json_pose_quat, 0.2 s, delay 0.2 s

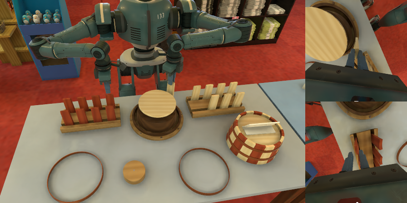R 346 -227 158, -1 1 -100, 100 -1 -1, 19. L 342 80 162, 0 0 -100, -70 71 0, 10. Base. Camera 1133 -154 830, -70 13 -70, 17 99 1
{"right": {"position": [0.346, -0.227, 0.158], "rotation": [0.004, -0.710, -0.704, 0.000], "gripper": 0.019}, "left": {"position": [0.342, 0.080, 0.162], "rotation": [0.001, 0.380, -0.925, 0.002], "gripper": 0.010}, "base": [0.000, 0.000, 0.000]}

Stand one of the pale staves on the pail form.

{"right": {"position": [0.348, -0.227, 0.146], "rotation": [-0.001, -0.710, -0.704, 0.000]}, "left": {"position": [0.354, 0.071, 0.152], "rotation": [-0.001, 0.381, -0.925, 0.001], "gripper": 0.000}}
